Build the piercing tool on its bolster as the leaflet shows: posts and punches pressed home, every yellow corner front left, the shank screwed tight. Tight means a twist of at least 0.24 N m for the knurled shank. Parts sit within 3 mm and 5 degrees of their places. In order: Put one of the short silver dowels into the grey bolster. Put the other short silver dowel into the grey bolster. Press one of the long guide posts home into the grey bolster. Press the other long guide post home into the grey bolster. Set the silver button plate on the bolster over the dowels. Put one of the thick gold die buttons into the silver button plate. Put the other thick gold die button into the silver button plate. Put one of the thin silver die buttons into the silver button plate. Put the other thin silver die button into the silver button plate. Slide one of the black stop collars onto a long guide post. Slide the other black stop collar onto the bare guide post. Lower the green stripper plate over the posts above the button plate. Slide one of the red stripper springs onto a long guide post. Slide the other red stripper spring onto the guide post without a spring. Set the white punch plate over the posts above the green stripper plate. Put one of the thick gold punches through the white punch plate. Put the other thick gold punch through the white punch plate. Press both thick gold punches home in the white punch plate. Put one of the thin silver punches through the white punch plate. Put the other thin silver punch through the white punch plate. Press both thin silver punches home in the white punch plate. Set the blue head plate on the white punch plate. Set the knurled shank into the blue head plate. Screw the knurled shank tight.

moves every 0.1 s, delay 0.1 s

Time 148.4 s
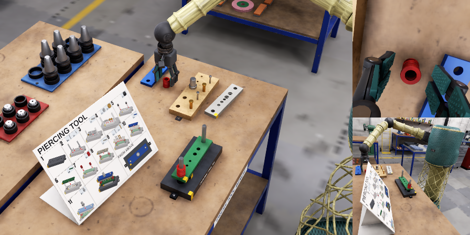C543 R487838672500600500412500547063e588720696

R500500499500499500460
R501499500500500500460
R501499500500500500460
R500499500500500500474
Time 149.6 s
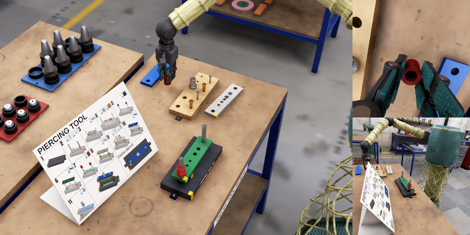C543 R490828664500600500411500546026e590711695

R518467448e503472490
R519470446e501472487
R519472445e499474485
R520474444e498476483
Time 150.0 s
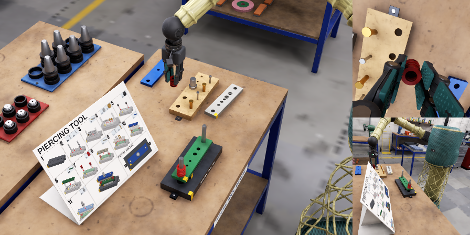C543 R497816645499600500411499546026e591701692

R520475443e497477481
R520476443e495478479
R520478442e494479477
R520480442e493480475
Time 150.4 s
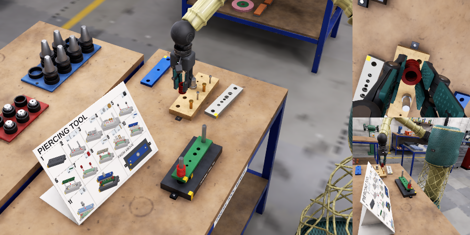C543 R506805621500600500411499546026e590690684

R520482442e493481473
R520483442e492482471
R520487444e491485470
R519489447e491487470
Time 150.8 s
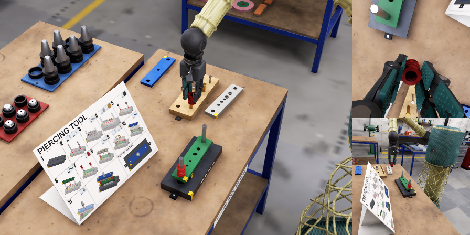C543 R516797593500600500411500546026e586680668

R516495455e491491473
R513501462e491495476
R509508473e491500482
R506513484e492504488
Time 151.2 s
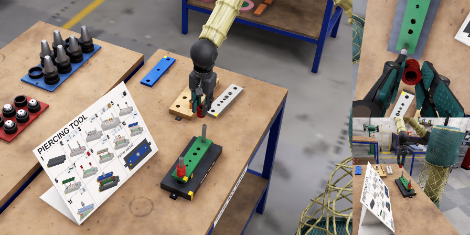C543 R522796575500600500411500546026e582677657

R503513493e494505494
R501509498e496504498
R500504500
hold
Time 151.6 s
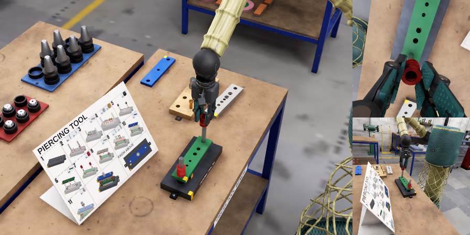C543 R523800572500600500411500546026e580679655

hold
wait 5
R501500500
R501501499
R501503499
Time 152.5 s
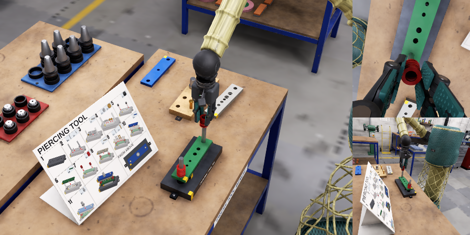C543 R523801572500600500411500546026e580679655

R501504499
R501505500
R500506500
R500511499
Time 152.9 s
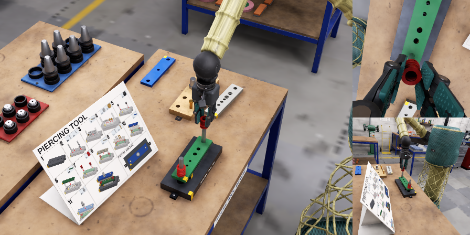C543 R524803572500600500411500546026e580679655

R500515499
R500521499e492511497
R500524500e491513497
R500525500e491513496
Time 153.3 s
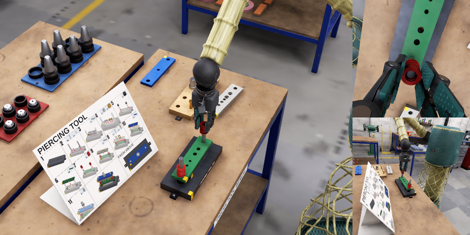C543 R524810572500600500411500546026e577682653

R500524499e492511496
R500519499e493510495
R500515499e495507496
R500511500e496505497
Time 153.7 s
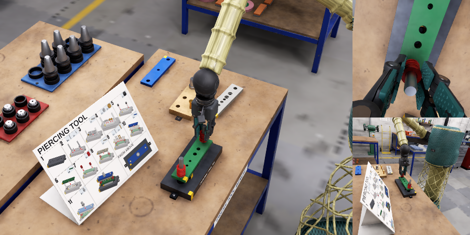C543 R523821572500600500411500546026e573688651

R500507500e497504498
Re499502500
hold
hold
R500501499500500500540
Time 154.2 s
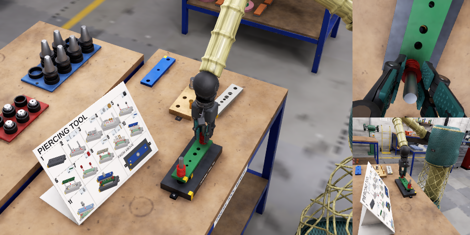C543 R523822572500600500411500546026e572689651

R500500499500500500540
R500499500500500500540
R500497500500500500534
R501493500
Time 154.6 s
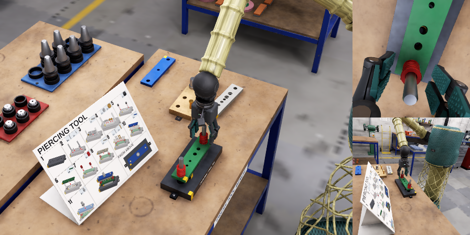C543 R523822572500600500411500546067e572689651

R500488500
R500484500
R502483503
R508486521500501500500e514491521
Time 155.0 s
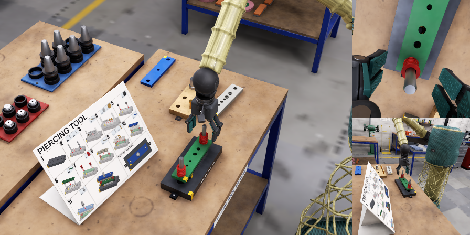C543 R523816572500600500411500546084e575685652

R514491540500503500500e521491536
R518496554500503500500e526492543
R520501558500503500500e528495545
R520505558500503500500e530497545
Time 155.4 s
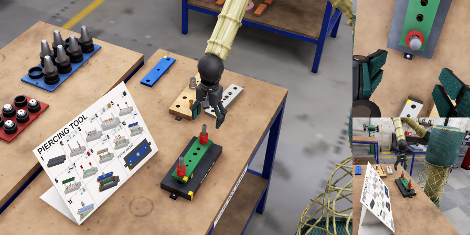C543 R530813590500600500413500549084e586682670

R520507558501503499500e530501543
R520509558501503499500e530504542
R520512558501503500500e531505540
R520514557501503500500e531507538
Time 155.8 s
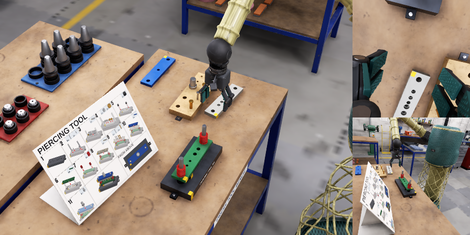C543 R537816612500600499415500553084e596683684

R520516554501503499500e529510535
R517517549501503499500e526510531
R514518542e521511524
R511519531501502500500
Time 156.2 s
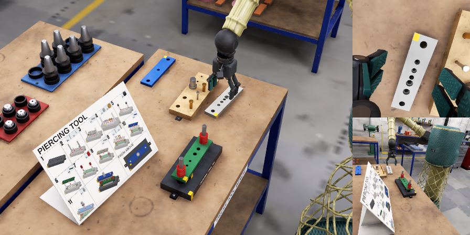C543 R546824638500600499418500557084e611688703

R507518520
R503514510
R501510503
R500505499
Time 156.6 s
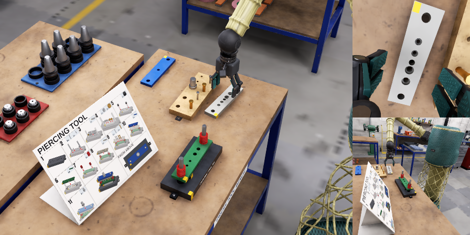C543 R549831646500600500418500558084e612691705

R500502499
hold
hold
hold
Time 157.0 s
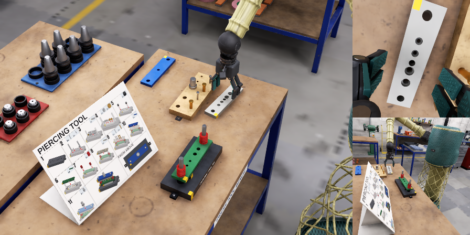C543 R549832645500600500418500558084e611691705

hold
R500499499
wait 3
R499504499
R499509498
R498516498e491511500
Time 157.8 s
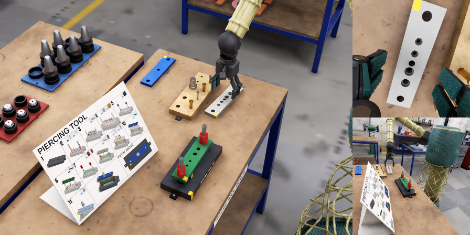C543 R548833645500600500418500558084e610692704

R498520498e489513499
R500520499
R501516500
R500510499
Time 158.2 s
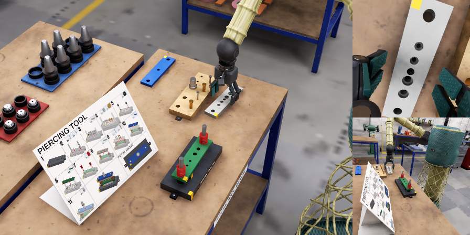C543 R548842645500600500418500558084e605697703

R500506499
hold
hold
hold
